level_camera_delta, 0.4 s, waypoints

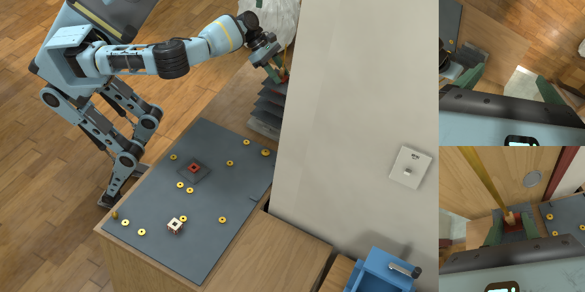R 230 1158 1327, 61 68 -42, -57 0 -82, 41. L 172 1013 1580, 0 100 0, 29 0 96, 110. Base. Camera 2143, 2 75 66, 100 -2 0

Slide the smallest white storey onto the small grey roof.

R494497504500500500510 L500500500
